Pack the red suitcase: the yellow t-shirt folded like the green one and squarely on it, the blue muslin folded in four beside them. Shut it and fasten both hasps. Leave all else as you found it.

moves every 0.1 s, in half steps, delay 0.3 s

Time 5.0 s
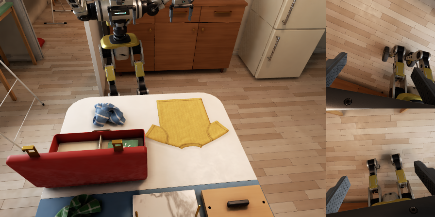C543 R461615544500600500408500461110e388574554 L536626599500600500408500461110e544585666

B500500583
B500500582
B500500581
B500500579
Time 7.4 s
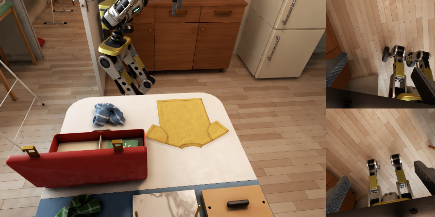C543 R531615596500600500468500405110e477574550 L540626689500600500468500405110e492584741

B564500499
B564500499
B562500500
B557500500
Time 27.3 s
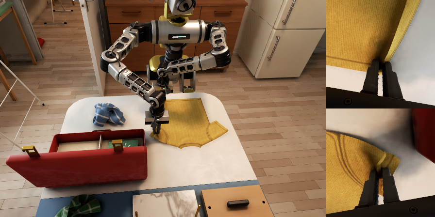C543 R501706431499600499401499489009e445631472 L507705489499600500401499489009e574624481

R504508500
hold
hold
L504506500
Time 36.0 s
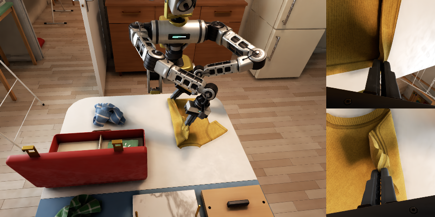C543 R540696436462592495408462489004e499629473 L522700491436576492424436491004e625634496

R502520500500500506500
hold
L500500500
hold
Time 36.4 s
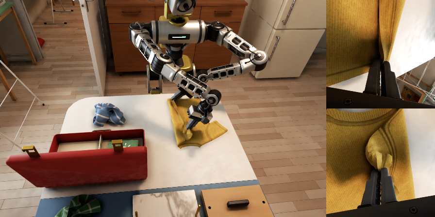C543 R541702436458590495410457489004e506634477 L522702491430570491430429492004e629639499

hold
R496498500
R490498498
R488498498
R488498498
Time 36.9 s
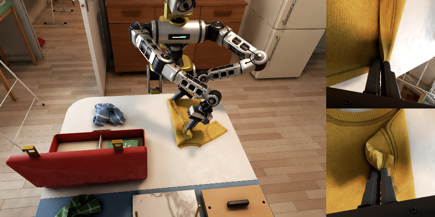C543 R541702436458590495410457489004e505634477 L523702491430571491430429492004e629638499

R490498500
R492500500
R496502500
hold
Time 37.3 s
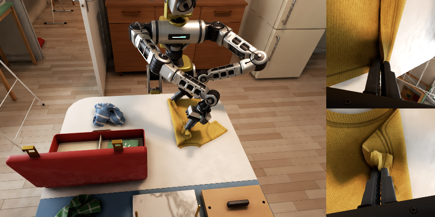C543 R539701435458591495410457489004e502633475 L523702491430571491430429492004e629638499

hold
hold
R500500500500500500508 L500498500500500500508
R500498500500500500520 L500496500500500500518
R502496500 L502494500
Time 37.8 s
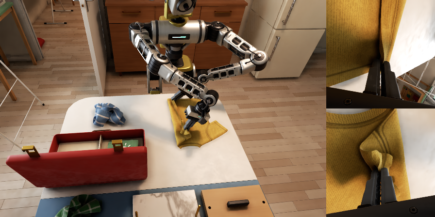C543 R538702435458591495410457489004e501633475 L523702491430571491430429492004e629638499

R504494500500500500508 L506494500502500500506
R506490500 L508490500
R506486500500500500504 L512488502
R508480502502500494500 L518484503500500494500
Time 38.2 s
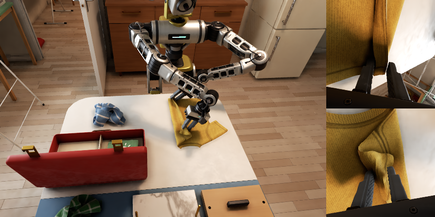C543 R538701435458591495410457489032e502633475 L523701491430571492430429491028e629637499

R510472502502500488500e480474489 L524476503500500488500
R510462500503500484500e470466487 L528468503503500482500
R510452500503500482500e464464485 L532462503503500478503
R506442500503500480500 L534454503503500474500
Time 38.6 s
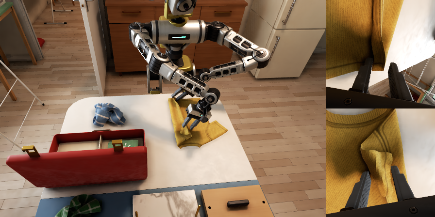C543 R540697436461592496409460489036e500630474 L526698491432573492428431491028e631631500

R502440500503500480500 L532450505503500474500
R500460500502500486500 L518468503503500484500
L506490500
R500500500500500500500
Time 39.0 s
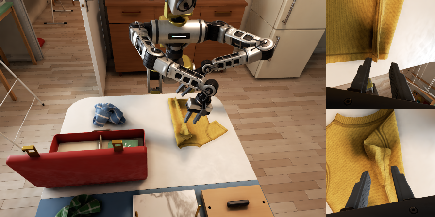C543 R541686436474596497404474488036e491622470 L533689492445583493417445490031e631617501

R500502500 L500500500
hold
hold
hold
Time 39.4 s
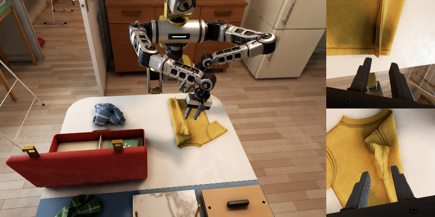C543 R541683436478597498403478488036e490621470 L535686492449586494415448489031e631615501

R494506500500500494507 L488502498500500490503e467482477
R486512500502500486518 L478504495503502480508
R482520499503500482500 L472510491503502472500
R486526500503500480511 L474514491503500470506
R488534500503500478500 L478522493503500468500
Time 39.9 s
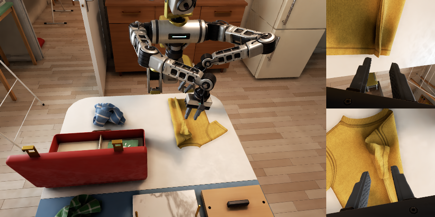C543 R541684436481598498403481488053e486622469 L533686492453588494413453489039e624612496

R490540500503500476505e450522494 L482528495503500466505
R496544500503500476500 L488534498503500466500
R500546500503500480500 L496538500503500468500
R502546500501500482500 L500550500505500474500
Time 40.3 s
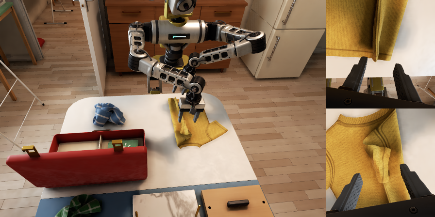C543 R537690436496600500401496488070e474626467 L528690490475597497404475489050e605608487

R504542500500500486500 L502556500503500480500e444522486
R502526500502500492500 L502538500500500488500
L502512500
R500500500
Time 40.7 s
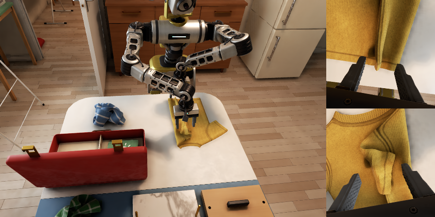C543 R537700436511599501401511488070e468633468 L527700490497600500401497488050e590612482

hold
R502502500
R516500503 L508500500
R528500503498502500500 L516500503
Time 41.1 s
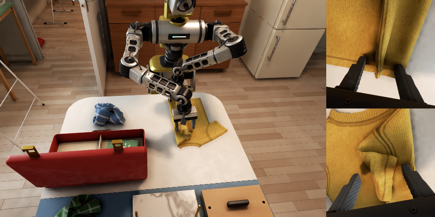C543 R538702436513599502402514488070e468634468 L527703490500600500401500488050e589612482

R534500505 L520500503
R536498505 L518502503
R536498503 L518502503
R536500503 L520502503
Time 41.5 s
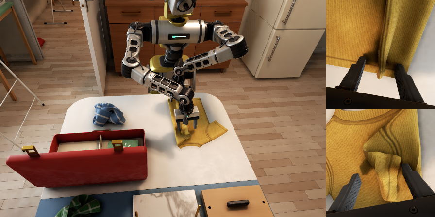C543 R543702436513599501402514489070e472635468 L530703491500600500401500488050e592612483

R534500505 L520502501
R534498505 L520502503
R534498503e532494505 L520500503
R536498503 L520500503
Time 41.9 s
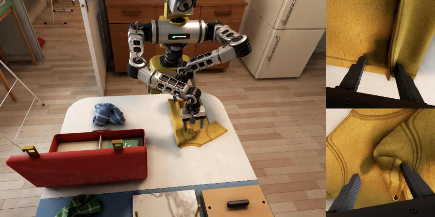C543 R549702437513599501402513489070e480635469 L534704491500600500401500488050e595611483

R536498503 L518500503
R536500505 L518500503
R534500505 L520500503
R532496505500500500490 L522496503
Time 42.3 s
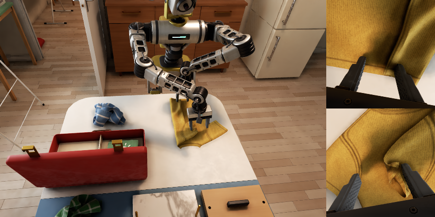C543 R558702438513599501402513489070e487635470 L538704492500600500401500488050e599611484

R526480503 L522480503e524478511
R516460501500500498488 L526460503e531466519
R506440500 L532440503e545456530
R500434500 L536432503e551456538
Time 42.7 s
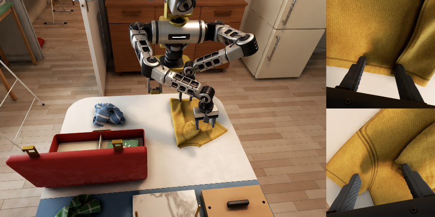C543 R565700439513599501402513489060e495635472 L543702492500600500401500488050e604609486

R498454500 L522456503e533472525
L508486502e510490508
hold
hold
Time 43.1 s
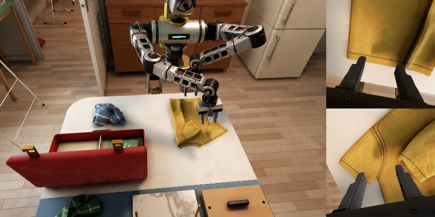C543 R566689439514599501402514489050e494629471 L549690493500600499401500488050e613601493

hold
hold
R482496501500500504500 L522496501
R464492505500500508497 L544492503
R454492506498500510500 L554490504
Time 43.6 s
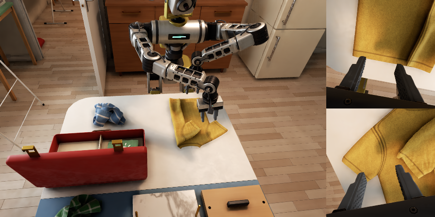C543 R565688439514599501402514489050e494628471 L549690493500600500401500488050e613600493

R452492508500498512500 L558492502502500500497
R454492512500500512500 L562490500
R457492519500500512496 L564490498
R463492527500500510500e472480495 L562490494e550502554
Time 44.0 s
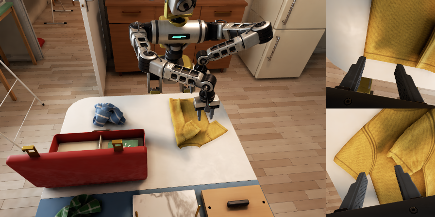C543 R558687440508600500401508488047e487626469 L559688494500600500401500488049e625600500

R471494531500500506497 L562492490e552514556
R475496541500500504500 L560492488e556536556
R474496551500500502497 L561494484500500500496e548538554
R476494561 L561494472
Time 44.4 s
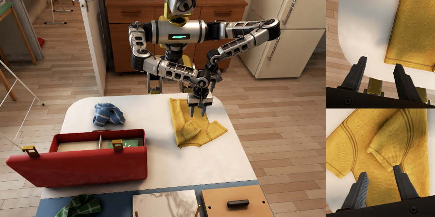C543 R549685445501600500401501488040e480623468 L572686493499600501401500488047e637602513

R478496567502500500497 L561496460
R484498567 L562496446
R490500566 L558496434500500498497
R500502566 L548496430
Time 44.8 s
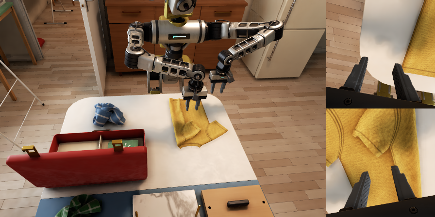C543 R544684457500600499401500488034e472621467 L586685488499600501401499488043e646608523

R512504566500500500496e516496501 L533498427
R522508567e528496501 L513502424
R530510565e538502501 L493504422498500500496
R534512559e546504504 L477508419
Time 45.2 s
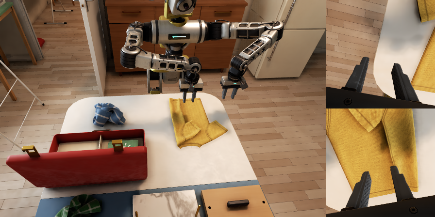C543 R543684473500600499401500488030e472621468 L598684471500600501401500488040e645609522

R536514555502500500497 L469512421e448500432
R532516547 L464516431
R529516537 L464516441
R527524529 L467520459
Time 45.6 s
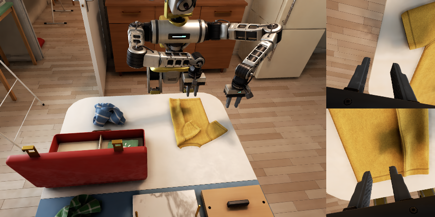C543 R550687487500600500401499488027e481621468 L594686454500600501401500489036e636609508

R525530523 L471526473500500500497
R521536517 L475536483
R518540515 L478544487
R516540511 L482548491
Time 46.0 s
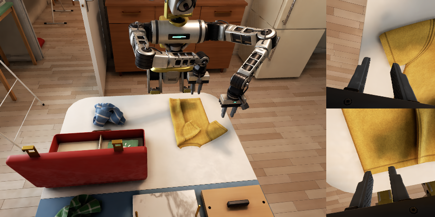C543 R555691493500600500401500488027e489624470 L588689445500600501401500489036e628612499

R514536508 L484546495e482516485
R510522502 L490528498
hold
L500500500
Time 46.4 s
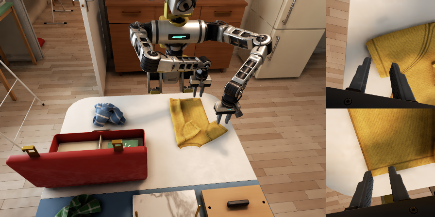C543 R559700496500600500401500488027e494630471 L583700442500600501401500489033e623617494

hold
hold
R500506498 L500506500498500500500
R502514496 L502514500
R504518494498500500500 L502518502
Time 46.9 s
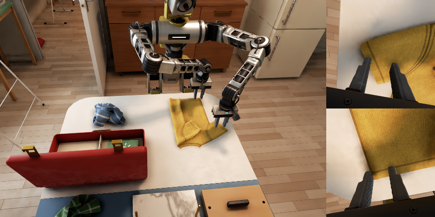C543 R560701496500600500401500488027e494630471 L582701442500600501401500488033e623617494

R504516494 L502516500
L500510500
R500502498
hold
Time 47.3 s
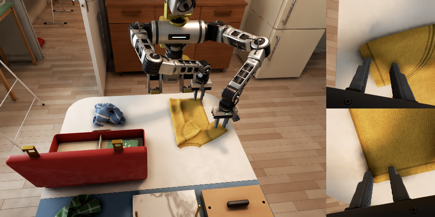C543 R561704495500600499401500488027e495632472 L583704442500600500401500488033e623619494

hold
R500500500
R500502500 L500502500
R500504500 L500506500
L500508500
R500502500 L500510500
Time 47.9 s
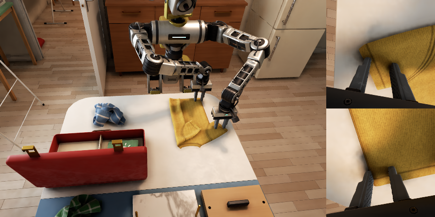C543 R561705495500600499401500488027e495632472 L583705442500600500401500488033e623619494

R500504500
hold
hold
R500504500
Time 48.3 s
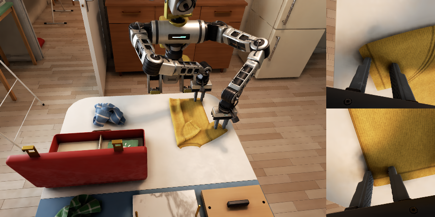C543 R561705495500600499401500488027e495633472 L583705442500600500401500488033e622619494

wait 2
R500504500500500500495 L500508500500500500495
R498504500 L498508500
R496504498502500500496 L496510500500500500495
R496504498 L494508500
R494504498500500500495 L492508502500500502494
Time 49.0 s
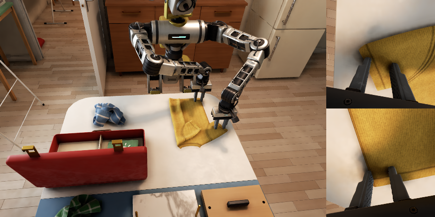C543 R560706495500600499401500488022e495633472 L583705442500600500401500488028e622619493

R492504498 L492508502
R494504498500500500496 L492508502500500500494
R494506498 L492508500
R494506498500500500497 L494508500502500500496
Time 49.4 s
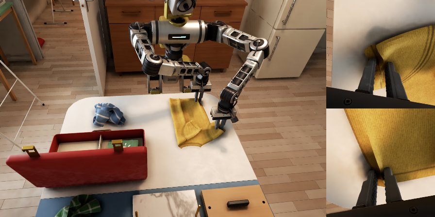C543 R560706495500600499401500488013e494633471 L581705442500600499401500488017e622619493

R492504498 L492508500
L492508500500500502495
R494506500 L494508502
R496506500
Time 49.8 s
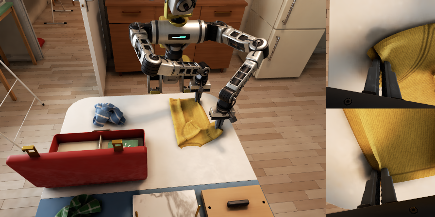C543 R559706494500600499401500488004e493633471 L580705442501600499401501488006e621619492

L498508502502500500500
hold
hold
hold
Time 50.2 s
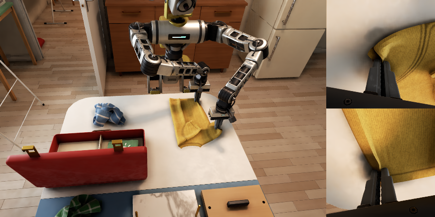C543 R558706494500600499401500488004e493632471 L579705442500600499401500488003e620619492

hold
hold
hold
R498508500
hold
R498506500
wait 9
L500510502
hold
L500508502
hold
hold
hold
hold
hold
hold
hold
hold
L500510502
hold
L500508502
hold
R498508500
hold
R498506500
hold
L500510502
hold
L500508502
hold
hold
hold
hold
hold
L500510502
hold
L500508502
hold
R498508500
hold
hold
R496502500502500494500 L498494502502500496500
R496496500504500486500 L494480502502502492500
R496492498505500482500 L488470500502502490500
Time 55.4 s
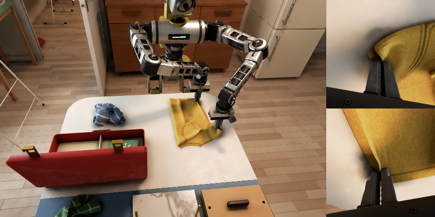C543 R558706494500600499401500488004e493633471 L579705442500600499401500488003e620620492

R496488500503500482500 L486464498502500490500
R494488500503500482500 L480466497502500490500
R492488498503500482500 L476470497500500490500
R492490500503500484500 L472474497500500490500
